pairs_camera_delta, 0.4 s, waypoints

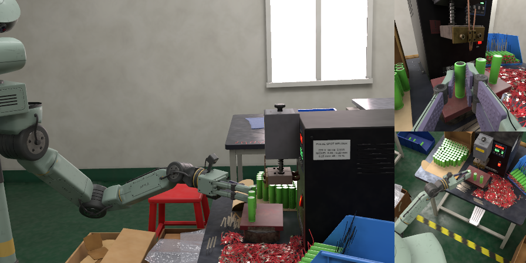R 142 170 1280, 79 17 -59, -61 20 -76, 17. Camera 529, -6 -98 -21

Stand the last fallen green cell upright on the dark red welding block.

position x=+0 y=+2 z=+1 grip=-17
